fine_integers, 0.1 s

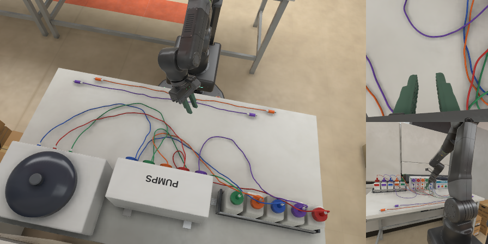R 451 44 120, 23 43 -87, 88 -47 0, 24. Base. Camera 967 61 972, -46 -4 -89, -20 98 6
45119,4357,12005,-24097,-14519,-6321,2398,0,0,0

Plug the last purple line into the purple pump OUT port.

42599,10519,12165,-22858,-15881,-6068,2398,20,-5,2
